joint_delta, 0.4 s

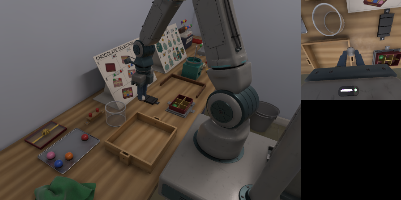R joints 18 24 0 126 0 30 -18, 437 -120 150, 0 0 -100, 0 -100 0, 25. Torso joints 593. Base. Camera 50 521 636, 39 -73 -56, -86 -50 6

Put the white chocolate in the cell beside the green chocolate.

R638504493505502492354498 B500500500
